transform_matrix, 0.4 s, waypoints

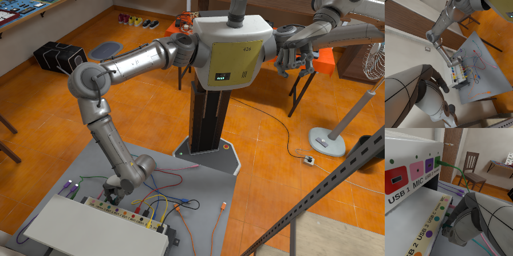R 492 -572 59, 34 -19 -92, -51 -86 -1, 0, tips 17 41 133, 17 62 135, 7 49 68, -11 46 60. L 431 50 558, 52 -2 -85, 12 99 5, 17, tips 16 -28 122, 18 -74 124, 6 -47 80, -11 -44 71. Base. Camera 879 -369 923, -63 17 -76, 21 98 4
right matrix: 0.793 -0.509 0.336 0.492 -0.473 -0.861 -0.187 -0.572 0.384 -0.011 -0.923 0.059; gripper: 0.000; thumb: 0.017 0.041 0.133; index: 0.017 0.062 0.135; middle: 0.007 0.049 0.068; ring: -0.011 0.046 0.060
left matrix: -0.846 0.118 0.520 0.431 0.128 0.992 -0.018 0.050 -0.517 0.051 -0.854 0.558; gripper: 0.017; thumb: 0.016 -0.028 0.122; index: 0.018 -0.074 0.124; middle: 0.006 -0.047 0.080; ring: -0.011 -0.044 0.071
base: 0.000 0.000 0.000

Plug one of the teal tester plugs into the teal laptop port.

right matrix: 0.790 -0.507 0.344 0.500 -0.471 -0.862 -0.187 -0.576 0.392 -0.014 -0.920 0.059; thumb: 0.022 0.080 0.110; index: 0.026 0.021 0.110; middle: 0.007 0.048 0.068; ring: -0.011 0.045 0.061
left matrix: -0.846 0.115 0.521 0.432 0.127 0.992 -0.013 0.049 -0.518 0.055 -0.854 0.558
base: 0.000 0.000 0.001
